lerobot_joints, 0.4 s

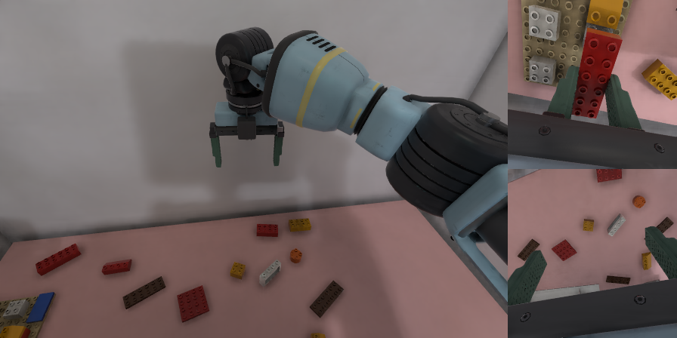R joints 115 0 -79 51 -94 101 -129, 594 -4 313, 0 0 -100, 0 -100 0, 110. L joints 113 88 -119 98 85 -62 -71, 363 559 78, 0 0 -100, -99 -12 0, 31. Torso joints 447. Base. Camera 175 -3 631, 77 -3 -63, -3 -100 0
{"right_j1.pos": 115.0, "right_j2.pos": -0.3, "right_j3.pos": -79.1, "right_j4.pos": 51.1, "right_j5.pos": -94.2, "right_j6.pos": 100.7, "right_j7.pos": -128.7, "right_grip.pos": 100, "left_j1.pos": 113.1, "left_j2.pos": 87.7, "left_j3.pos": -119.1, "left_j4.pos": 98.2, "left_j5.pos": 85.4, "left_j6.pos": -62.4, "left_j7.pos": -71.3, "left_grip.pos": 28, "t1.pos": 447.2, "forward.pos": 0.0, "left.pos": 0.0, "turn_left.pos": 0.0}

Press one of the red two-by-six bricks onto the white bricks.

{"right_j1.pos": 115.0, "right_j2.pos": -0.3, "right_j3.pos": -79.1, "right_j4.pos": 51.0, "right_j5.pos": -94.2, "right_j6.pos": 100.7, "right_j7.pos": -128.7, "right_grip.pos": 100, "left_j1.pos": 111.6, "left_j2.pos": 86.5, "left_j3.pos": -119.7, "left_j4.pos": 96.8, "left_j5.pos": 85.8, "left_j6.pos": -60.2, "left_j7.pos": -71.5, "left_grip.pos": 0, "t1.pos": 447.2, "forward.pos": 0.0, "left.pos": 0.0, "turn_left.pos": 0.0}
